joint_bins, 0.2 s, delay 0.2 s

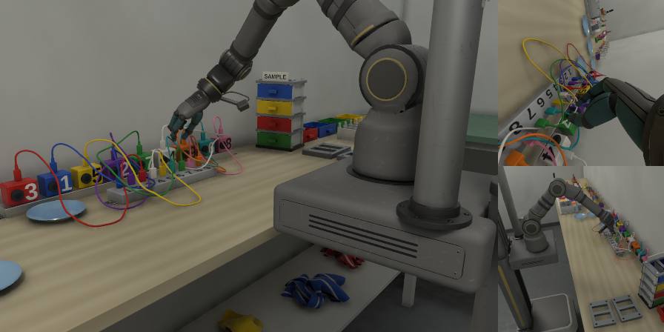R joints 1 36 -12 97 -108 -52 21, 568 29 119, 50 0 -86, 2 100 1, 9, tips 13 24 105, 13 55 105, 5 36 62. Torso joints 536. Base. Camera -214 709 326, 62 -74 -26, -77 -64 0

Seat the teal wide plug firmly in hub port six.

128 131 128 125 129 128 127 29 128 128 128 128 128 128 128 128 128 128 128 128 128
